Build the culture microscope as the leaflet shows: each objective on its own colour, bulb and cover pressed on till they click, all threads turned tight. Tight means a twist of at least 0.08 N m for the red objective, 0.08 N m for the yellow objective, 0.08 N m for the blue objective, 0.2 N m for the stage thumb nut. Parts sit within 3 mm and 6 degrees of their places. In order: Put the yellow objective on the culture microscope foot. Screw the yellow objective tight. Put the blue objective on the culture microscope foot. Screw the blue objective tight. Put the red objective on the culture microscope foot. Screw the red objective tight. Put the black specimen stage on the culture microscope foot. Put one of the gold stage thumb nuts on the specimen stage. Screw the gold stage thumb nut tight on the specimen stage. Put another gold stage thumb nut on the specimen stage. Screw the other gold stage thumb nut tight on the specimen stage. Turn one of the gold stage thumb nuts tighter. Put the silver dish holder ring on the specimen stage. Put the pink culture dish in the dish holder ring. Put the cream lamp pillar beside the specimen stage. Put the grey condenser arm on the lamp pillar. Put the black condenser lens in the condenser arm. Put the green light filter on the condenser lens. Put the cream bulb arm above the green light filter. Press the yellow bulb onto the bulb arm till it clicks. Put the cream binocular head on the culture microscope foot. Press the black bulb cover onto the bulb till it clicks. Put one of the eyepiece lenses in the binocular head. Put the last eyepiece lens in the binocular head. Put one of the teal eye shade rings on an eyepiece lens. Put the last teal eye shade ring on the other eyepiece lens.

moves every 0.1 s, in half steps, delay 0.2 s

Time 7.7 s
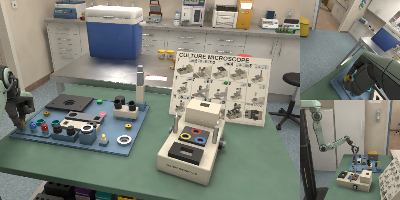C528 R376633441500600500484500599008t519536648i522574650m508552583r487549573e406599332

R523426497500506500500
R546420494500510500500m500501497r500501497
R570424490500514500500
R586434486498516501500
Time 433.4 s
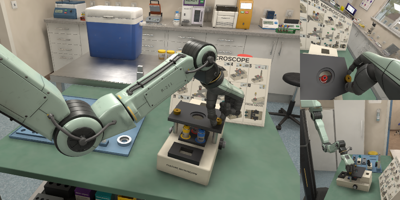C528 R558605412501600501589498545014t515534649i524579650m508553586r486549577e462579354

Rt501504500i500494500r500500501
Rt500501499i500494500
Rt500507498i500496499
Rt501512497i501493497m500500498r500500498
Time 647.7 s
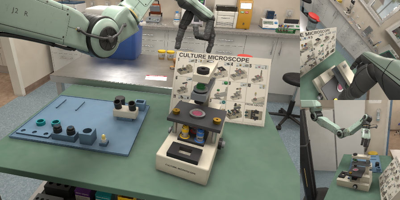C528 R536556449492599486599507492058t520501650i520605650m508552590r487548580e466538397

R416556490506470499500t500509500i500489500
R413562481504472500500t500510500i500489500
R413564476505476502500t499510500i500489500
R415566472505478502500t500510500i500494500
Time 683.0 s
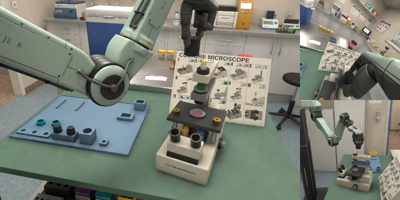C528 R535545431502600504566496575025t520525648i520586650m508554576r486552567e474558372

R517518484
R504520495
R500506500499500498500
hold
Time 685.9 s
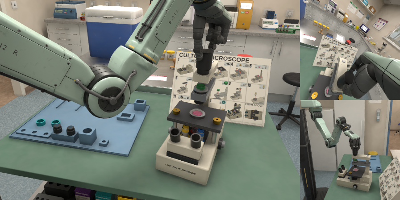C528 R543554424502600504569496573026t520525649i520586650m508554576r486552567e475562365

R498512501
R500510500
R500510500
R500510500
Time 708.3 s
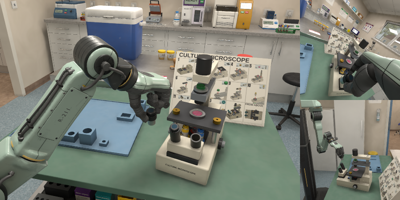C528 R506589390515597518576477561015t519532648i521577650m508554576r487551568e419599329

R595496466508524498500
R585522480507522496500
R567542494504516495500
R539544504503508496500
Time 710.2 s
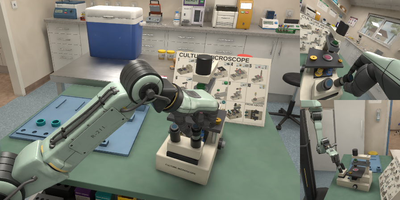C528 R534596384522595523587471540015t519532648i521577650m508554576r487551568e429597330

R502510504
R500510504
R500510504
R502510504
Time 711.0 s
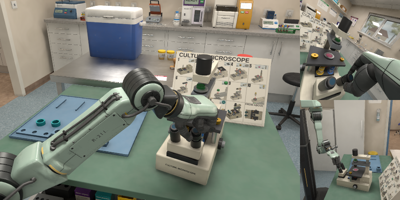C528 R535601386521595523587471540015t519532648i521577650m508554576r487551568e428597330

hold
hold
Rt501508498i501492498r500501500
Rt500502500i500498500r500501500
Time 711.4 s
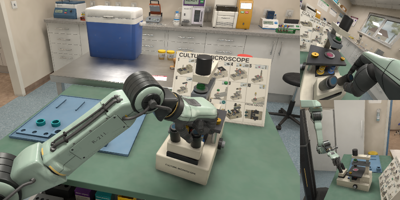C528 R535603386522595523587471540015t519532648i521577650m508554576r487551568e427597330

Rt500499500i500501500r500499500
Rr500499500
Rt500499500i500501500
Rt500499500i500501500
Rt500496500i499504500
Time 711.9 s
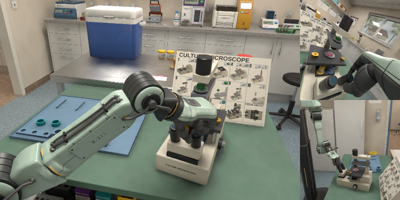C528 R535603386522595523587471540017t519530648i521579650m508554576r487550568e427597330

Rt500495500i499506500m500499505r500499504
Rt500497500m500498508r500499506
Rm500498509r500498508
R499494498t501501500m500500504r500499507
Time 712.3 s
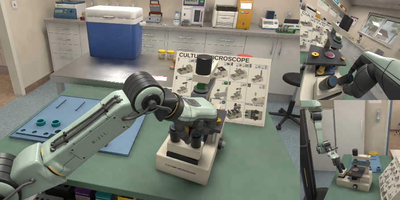C528 R535603386522595523587471540023t519526648i520584650m508553579r487550570e427597330

R496476493m500500503r500500505
R486456487t500499500i500502499m500500503r500500503
R465442489498494501500t500496500i500504499
R442442501496488502500i500503500m500501502r500500501
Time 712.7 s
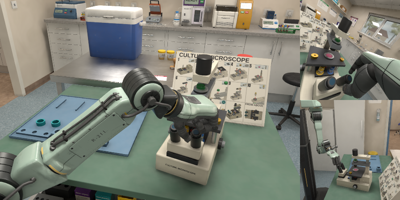C528 R535599385522595523587471540023t520526648i520586650m508551586r487549578e428597330

R420464524495482503500m499501502
R404490542492476502500
R398508552492474502500
R399514553493474504500
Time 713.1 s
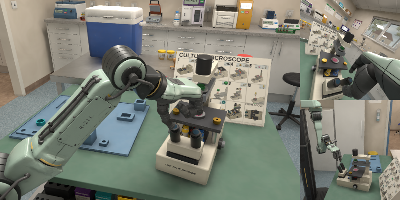C528 R521590387519596522583472549029t519523648i520590650m508552589r487548579e427598330

R399516553493474504500
R399518553492474502500
R401520552494474501500
R401522552494474501500
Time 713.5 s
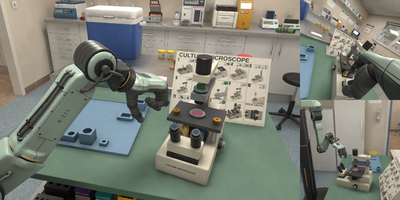C528 R499592398514597519572476565029t519523648i520590650m507552589r487548580e417599328

R401524552494474501500
R402524554494474501500
R401526552494474501500
R401528552494474501500
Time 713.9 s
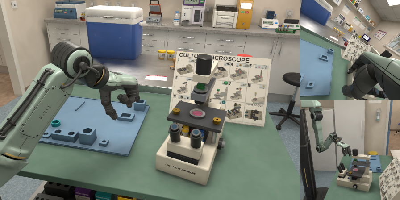C528 R477597410512598516558480579029t519523648i520590650m507552589r487548580e410599325

R401528552494474501500
R401530552494474501500
R403530551494474501500
R403532551494476501500
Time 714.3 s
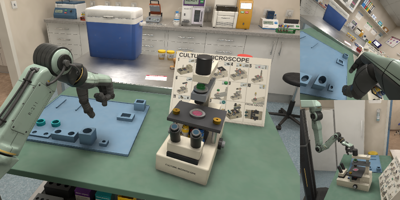C528 R456603421509599513542485589029t519523648i520590650m507552589r487548580e408599322

R403532551494476501500
R401534552495474498500
R404534553495474498500
R403536551494476501500
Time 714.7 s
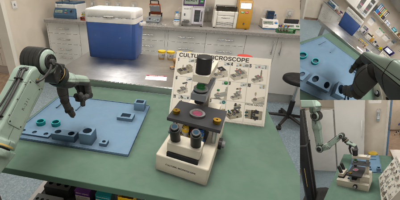C528 R434610432509599509525490596029t519523648i520590650m507552589r487548580e409599324

R405536551494476501500
R405536551495476498500
R403538551495476498500
R405538551496476500500
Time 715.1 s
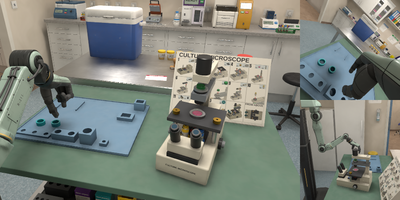C528 R414617443509599505507494600029t519523648i520590650m507552589r487548580e409599331

R410536548496476500500
R422532541496480500500
R442524531497486499500
R463516520500490500500
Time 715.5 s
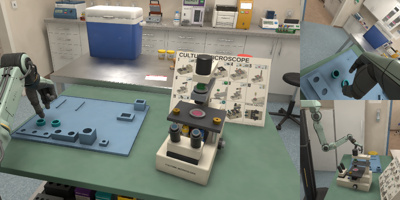C528 R394625453510599502490499599029t519523648i520590650m507552589r487548580e406598341

R483508507
R496502502
hold
R500500500
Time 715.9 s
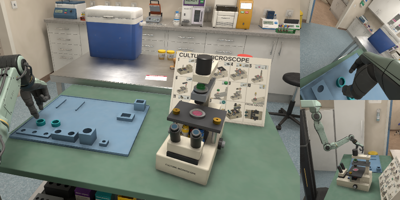C528 R387628456511599502484500599029t519523648i520590650m507552589r487548580e404597346

hold
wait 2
R500514500
R500526500
R501530497498500501500
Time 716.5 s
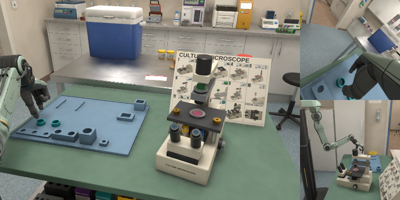C528 R387628457510599502484500599029t519523648i520590650m507552589r487548580e405597346

R501530497
R500528500
R500526500t500502500i500498500
R500522500t500505500i500495500
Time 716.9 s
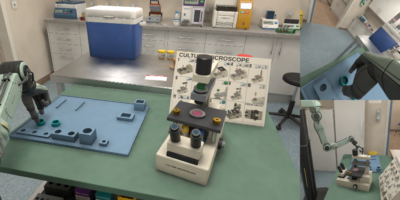C528 R387634456510599501484501599029t519523648i520590650m507552589r487548580e405597344

R500518500i500495500
Rt500504500i500495500
Rt500503500i500495500
R500500500t500503500i500494500
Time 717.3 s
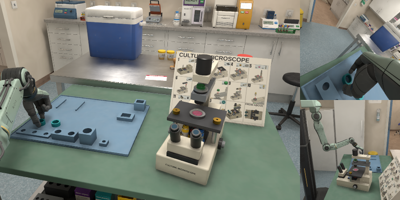C528 R387639456510599501484501599024t520527648i520586650m507552589r487548580e405597343

Rt500503500i500494500
Rt500504500i501494500
Rt500502500i500497499
Rt501506499i501494498m500500497r500500498
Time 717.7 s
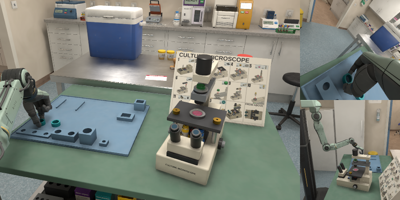C528 R387640456510599501484500599018t520529649i520581650m507552589r487548580e405597343

Rt501510498i501490497m501500496r500500496
R500496500
R502480499t501511498i501490498m500500496r500500496
R505462497m500500496r500500497
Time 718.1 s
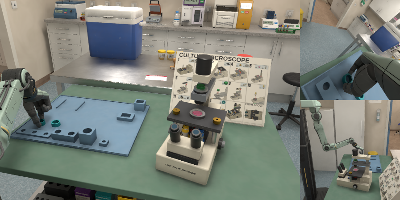C528 R387640456510599501484500599017t520530649i521579650m508552587r487549577e405597343

R525446487503506501500m500500496r500500497
R549438476505512502500m500500496r500501497
R571446463505516502500
R587458454505520502500m500500496r500501497
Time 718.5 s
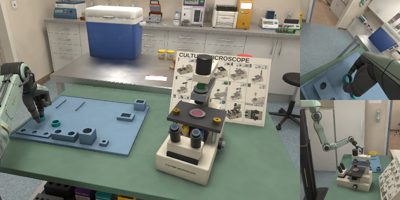C528 R389632455510599502486499599016t520530649i520579650m508552582r487549573e405598343

R594468450505522502500
R595474449506524503500m500501497r500501497
R595476449505524502500
R595474449507522501500
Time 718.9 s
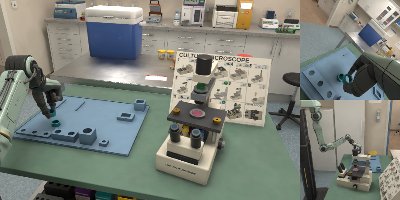C528 R407622446508599506500494600016t520530649i520579650m508553577r487550569e408599333

R595474449507522501500
R595476449507524501500
R594476450507524501500
R594476450506524499500
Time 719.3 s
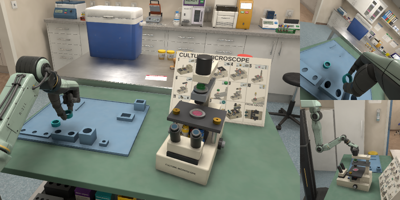C528 R427616435507599511517488598017t520530649i520579650m508554576r487551568e408599323

R595474449506524499500
R596474451506522499500
R595476449506522499500
R595476449507524501500
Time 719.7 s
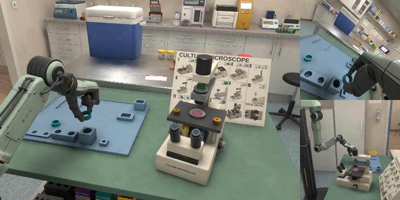C528 R448610425508599515534483593017t520530649i520579650m508554576r487551568e406599317

R594474450507524501500
R594474450506524499500
R595476449508524498500
R596474451508524498500
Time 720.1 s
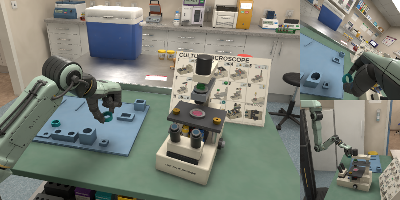C528 R469605414510598520549478584017t520530649i520579650m508554576r487551568e405599319

R595474452506524499500
R594476450505524497500
R595476449507524496500
R594474450508522498500
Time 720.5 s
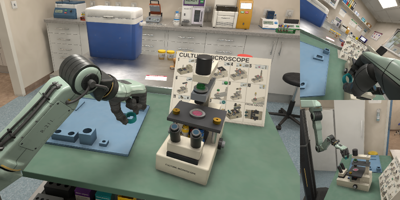C528 R489599403514596524563473573017t520530649i520579650m508554576r487551568e408599323

R588476453506522499500
R580482460505520497500
R559496475504514498500
R536508490502510499500
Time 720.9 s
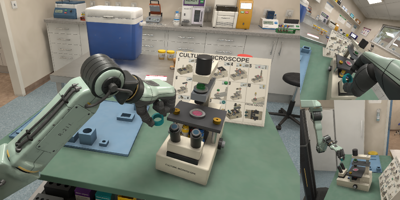C528 R510593393518595526574469560017t520530649i520579650m508554576r487551568e417599327

R515508499
hold
hold
hold
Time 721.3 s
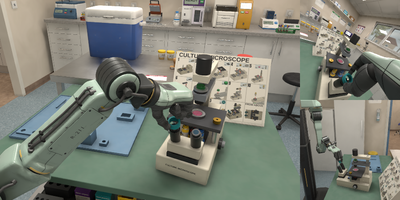C528 R519594389521594527578467554017t520530649i520579650m508554576r487551568e420599328

hold
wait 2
R500502500
R503506501
R503510501502500499500
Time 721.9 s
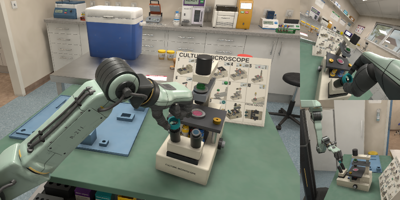C528 R519594389521594527578467554017t520530649i520579650m508554576r487551568e420599328

R502510504
R502510504
R502508504
R502508504
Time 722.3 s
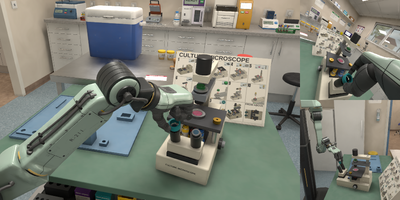C528 R519596390522594527578467553017t520530649i520579650m508554576r487551568e419599327

R502508504
R501508502
hold
hold
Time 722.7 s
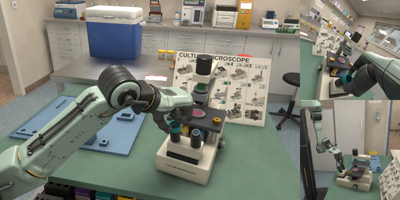C528 R520598391522594527578466553017t520530649i520579650m508554576r487551568e419599327

hold
Rt500505499i501495499r500501500
Rt499500500i500499500r500500501
Rt500499500i500501500r500499500
hold
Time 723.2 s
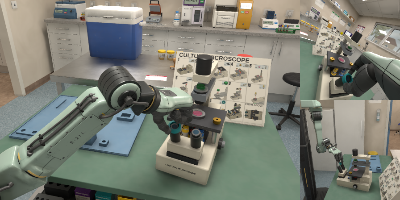C528 R520598391522594527578466553017t520530649i520580650m508554576r487551567e418599327

Rt500499500i500501500r500500499
Ri500501500
Rt500495500i499505500m500500501r500500501
Rt500494500i499507500m500499506r500499506
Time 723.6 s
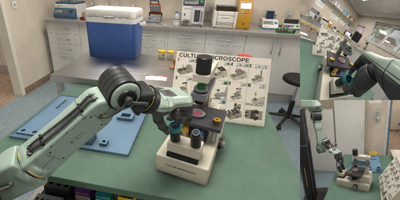C528 R520598391522594527578466553020t520528649i520581650m508554576r487550567e418599327

Rt500496500m500500507r500499506
Rt500499500m500500507r500499507
Rm500500507r500499506
Rm500499506r500499505
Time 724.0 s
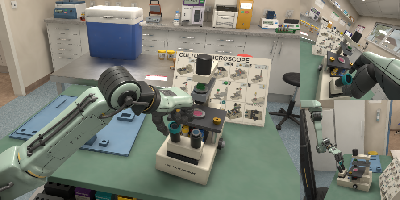C528 R520598391522594527578466553028t519523649i519588650m508553582r487549573e418599327

R498490496t500499500i500501500r500500503
R495472491
R477468499498496501500r500500501
R449476518494488501500m499501501
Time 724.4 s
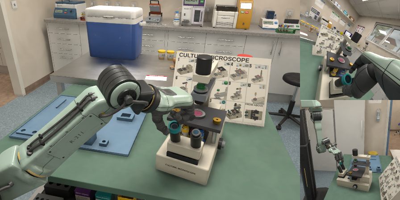C528 R519596390522594527578466553028t519523649i519589650m508552589r487548579e419599327

R424492536492482502500
R413506549492480502500
R411514554492480502500
R411516554492478502500
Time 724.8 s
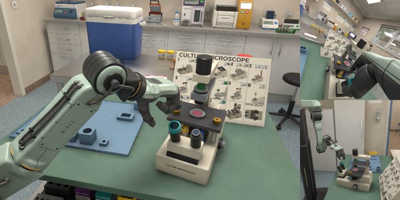C528 R507593395519595525572469562030t519523649i519590650m508553589r487548580e417599327

R410518552492478502500
R411520554492480502500
R411522554492480502500
R413524553492478502500
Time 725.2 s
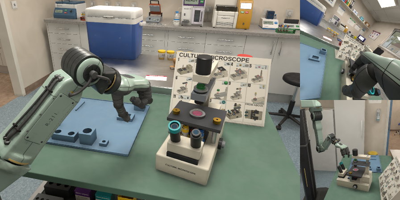C528 R487596406515597521562474574030t519523649i519590651m508553589r487548580e411599325

R413524553492478502500
R413526553492480502500
R412528551491480500500
R412530551491478500500
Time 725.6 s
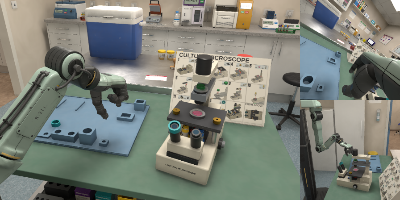C528 R468601418512598516550480584030t519523649i519590651m508553589r487548580e408599323

R413530553494478501500
R414532552494480501500
R414534552491480500500
R414534552491480500500
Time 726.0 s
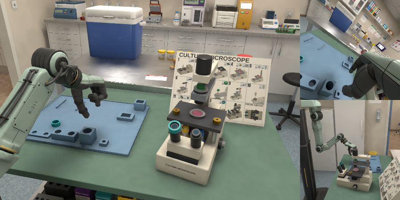C528 R448608429510599512536485592030t519523649i519590651m508553589r487548580e409599324

R414536552494480501500
R414536552494480501500
R416536551493480499500
R416538551493480499500
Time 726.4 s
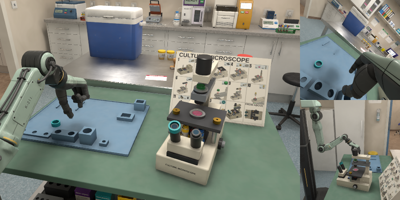C528 R429616440510599506522492597030t519523649i519590651m508553589r487548580e410599329

R420538549494482501500
R427536546494484501500
R440530536496486500500
R458520527497490499500
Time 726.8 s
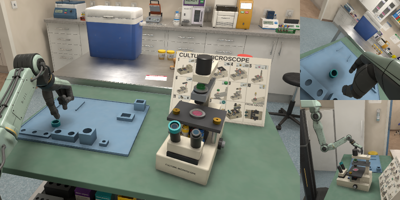C528 R411624451510599501508498600030t519523649i519590651m508553590r487548580e409598338

R479512516498494501500
R492504506
hold
hold
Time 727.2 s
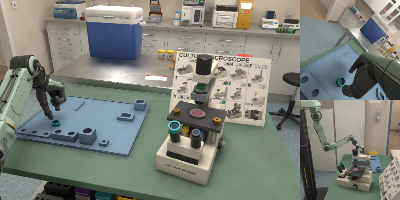C528 R403628455511599499501501600030t519523649i519590651m508553590r487548580e407597344

hold
hold
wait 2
R500514500
R500528500502500499500
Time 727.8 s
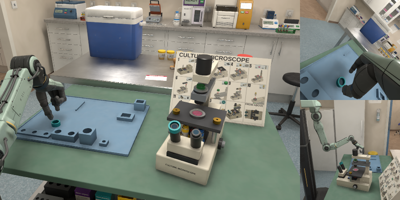C528 R403628456510599499501500600030t519523649i519590651m508553590r487548580e407597344

R502532499
R502528499
R499528498
R499528498t500502500i500496500
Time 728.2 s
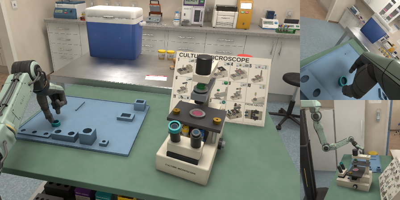C528 R403634456511599500501500600030t519523649i519590651m508553590r487548580e407598342

R500522500t500506500i500493500
R500516500i500493500
R500508500t500505500i501492500
R500502500t500504500i501492500
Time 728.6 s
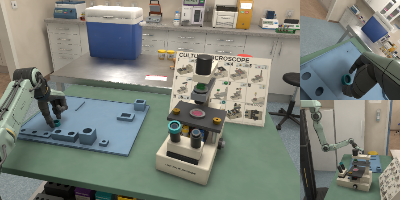C528 R403639456511599500501500600024t519526649i520586651m508553589r487548580e407598341

Rt500504500i501492500
Rt500502499i500496499
Rt501507498i501493497m500500498r500500498
Rt501511498i501490497m501500496r500500496
